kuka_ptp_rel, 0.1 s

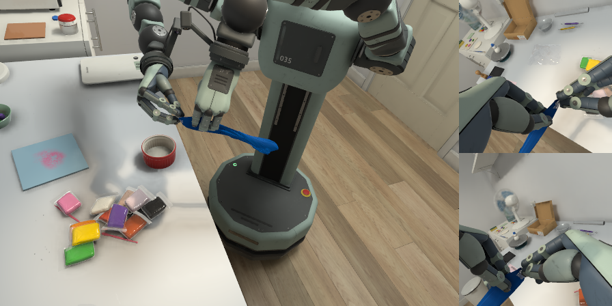R joints 134 60 42 117 0 12 8, 566 -137 273, 28 92 -28, 96 -29 -1, 0, tips 12 35 105, 20 42 105, 2 40 106, -10 38 102. L joints 131 -17 63 49 72 -29 0, 561 -94 268, -11 -26 -96, -94 -28 18, 0, tips 14 -30 106, 17 -41 105, 3 -40 105, -11 -39 102. Torso joints 610. Camera 950 95 623, -68 -21 -70, -40 91 11

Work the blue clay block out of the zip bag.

R: PTP_REL {A1 -1.21, A2 -1.03, A3 0.28, A4 1.35, A5 -1.40, A6 4.89, A7 -0.56}
R: GRIP(0.1)
L: PTP_REL {A1 0.34, A2 0.80, A3 -0.19, A4 2.12, A5 -0.38, A6 1.18, A7 2.13}
